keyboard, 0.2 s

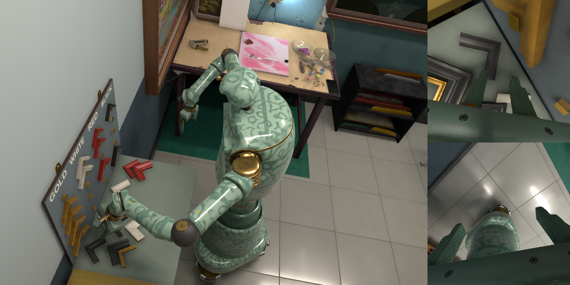R 27 1397 1377, 0 100 -1, 56 0 83, 110. L -288 1304 652, -43 89 -13, -59 -17 79, 34. Base. Camera 1389, 9 74 67, 99 -12 0

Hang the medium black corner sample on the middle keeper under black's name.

L> d1 f15 w1 k1 q1 l7
